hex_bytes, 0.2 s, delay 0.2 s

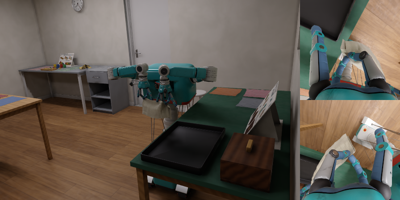R -72 462 1561, 0 100 0, 75 0 66, 0, tips 0 -8 121, 76 0 122, 0 3 117, -75 0 122. L 67 460 1397, 0 100 1, -73 1 -68, 0, tips 0 2 120, 83 0 119, 0 -9 119, -78 0 121. Base. Camera 635, -2 29 96, 100 8 0

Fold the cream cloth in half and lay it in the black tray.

7FF7F6809808801815FFF8008008008008008008008008008008008007FD80C80A800800800FFF80080080080080080080080080080080080083882769B
